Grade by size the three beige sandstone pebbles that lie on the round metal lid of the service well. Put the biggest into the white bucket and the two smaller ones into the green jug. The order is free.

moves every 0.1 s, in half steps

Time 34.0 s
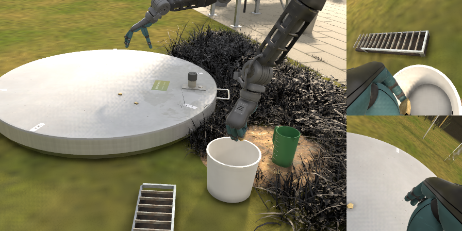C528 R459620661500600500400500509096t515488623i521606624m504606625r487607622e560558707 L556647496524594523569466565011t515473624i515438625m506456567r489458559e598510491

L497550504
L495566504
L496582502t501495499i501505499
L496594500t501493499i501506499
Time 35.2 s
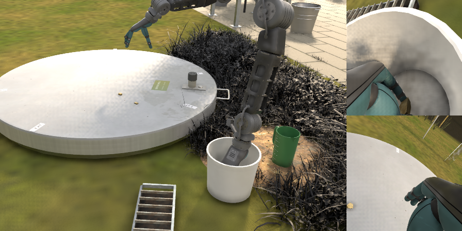C528 R459620662500600500400500509096t515488623i521606624m504606625r487607622e560558707 L555691496525594524568466564010t515472624i516439625m506455563r489457556e578552521

L502514499t501490498i501510497
L502504499500500500500t501494499i501507498
Lt500496499i500505498m500500501r500500501
Li500504499m500500502r500501502
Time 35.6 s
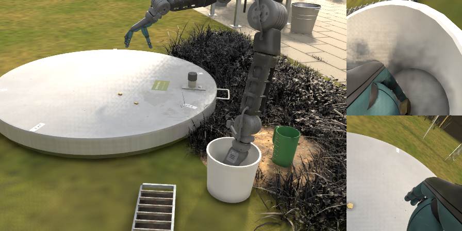C528 R459620662500600500400500509096t515488623i521606624m504606625r487607622e560558707 L555693496525594524568465564011t515473624i516439625m506455563r489457557e574554525

Lm500501503
Lt501495499r500501502
Lt501496499m500500502
Lt500498500i500502500m500499500r501500500
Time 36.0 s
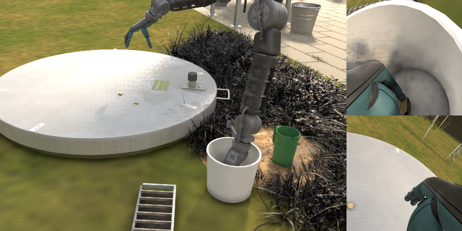C528 R459620662500600500400500509096t515488623i521606624m504606625r487607622e560558707 L555693497525594524568466564011t515473624i515438625m506456566r489458559e574554525

Lt500501500i500499500m500499499r500500499
Lt500503500i500498500
Lt500505500i500496500m500500499
Lt500512500i500486500m500500502r500500502
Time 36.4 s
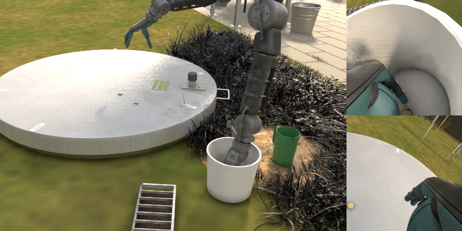C528 R459620662500600500400500509096t515488623i521606624m504606625r487607622e560558707 L556693496525594524568466564017t515477624i515434626m507455565r489458558e574554525

Lt500510500i500486500m500499504r500501505
Lm500501507r500501506
Lt500502500m500501507r500501505
hold
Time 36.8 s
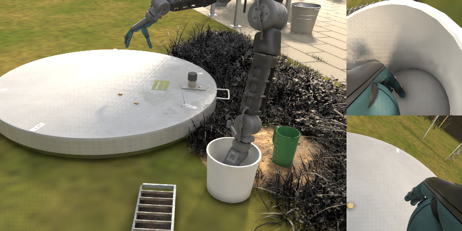C528 R459620662500600500400500509096t515488623i521606624m504606625r487607622e560558707 L556693496525594524568466564031t515485624i515421626m507456572r490460564e574554525

Lr500500502
L500492500m500500501
L500480500
L501458497
